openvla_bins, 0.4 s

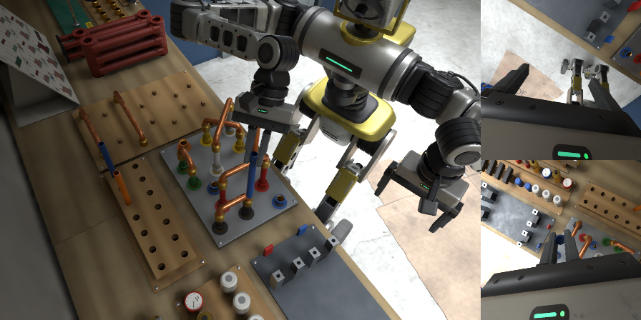R 27 -3 741, -19 89 41, -95 -27 15, 14. L 333 95 739, -4 59 81, -75 -55 37, 110. Base. Camera 1682, 4 -59 -81

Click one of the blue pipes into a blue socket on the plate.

184 111 164 128 128 128 0 128 128 128 128 128 128 255 128 128 128
